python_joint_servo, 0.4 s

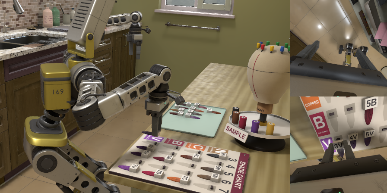R joints 93 109 -70 128 -76 108 62, 232 -428 66, 0 1 -100, -65 -76 -1, 29. L joints 148 57 -128 93 119 -102 29, 405 343 180, 0 0 -100, 0 -100 0, 110. Torso joints 223. Base. Camera -238 -1503 568, 35 89 -31, 94 -35 5
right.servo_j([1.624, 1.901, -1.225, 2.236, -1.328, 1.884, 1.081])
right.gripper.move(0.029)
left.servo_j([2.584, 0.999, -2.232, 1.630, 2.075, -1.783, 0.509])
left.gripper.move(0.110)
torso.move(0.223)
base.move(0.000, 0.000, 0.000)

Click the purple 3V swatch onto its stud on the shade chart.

right.servo_j([1.584, 1.924, -1.291, 2.270, -1.387, 1.794, 1.067])
right.gripper.move(0.000)
